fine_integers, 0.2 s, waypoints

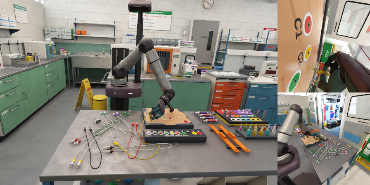R 486 194 68, 20 -86 -47, 98 18 9, 0, tips 18 35 106, 19 56 108, 7 45 63, -10 43 55, -22 42 51. Base. Camera 1384 43 506, -95 8 -30, 7 100 5
48562,19392,6785,14184,16230,-7482,38,1842,3532,10621,1934,5604,10818,653,4535,6251,-1006,4342,5536,-2189,4159,5099,0,0,0

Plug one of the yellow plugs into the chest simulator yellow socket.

48396,19913,6626,14168,16238,-7491,0,1884,4198,10289,2054,4888,10403,653,4526,6186,-1019,4372,5508,-2139,4136,5129,0,-6,1
